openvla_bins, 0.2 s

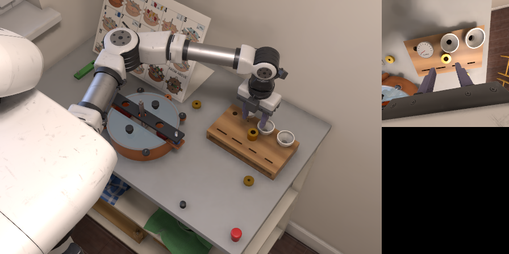R 184 -23 1272, -1 61 79, 81 47 -35, 47. Base. Camera 1949, 1 -61 -80

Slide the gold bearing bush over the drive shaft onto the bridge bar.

129 133 135 128 128 128 109 128 128 128
